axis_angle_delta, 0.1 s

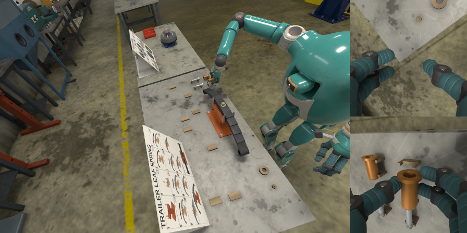R 435 -425 75, 1 -44 -90, 0 90 -44, 16, tips 0 -15 144, 12 21 146, -12 16 146. L 387 372 254, 28 13 -95, -64 -71 -28, 35, tips 0 27 146, 12 -25 147, -12 -25 147. Base. Camera 840 476 864, -4 -64 -77, -95 26 -17

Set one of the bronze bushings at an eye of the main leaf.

right position: 0.1 5.2 1.0; rotation: 1.00 -0.01 0.01 6.2; gripper: 0.2; thumb: 0.0 3.2 -1.9; index: 0.0 -2.6 -1.1; middle: 0.0 -2.5 -1.2
left position: 0.0 0.0 0.0; gripper: 3.5; thumb: 0.0 -0.1 0.0; index: 0.0 0.1 0.0; middle: 0.0 0.0 0.0
base: 0.0 0.0 0.0
